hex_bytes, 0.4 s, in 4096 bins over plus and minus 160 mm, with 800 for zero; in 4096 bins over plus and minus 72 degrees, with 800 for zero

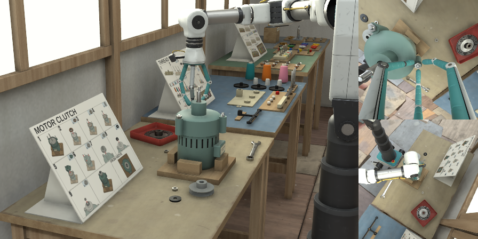R 55 480 1751, 0 100 0, 16 0 99, 26, tips 0 -19 199, 17 10 200, -17 10 199. Base. Camera 696, 0 29 96, 100 -1 0

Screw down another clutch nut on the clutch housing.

7FA7F88047FB7FD301D9E800800800800800800800800800800800800
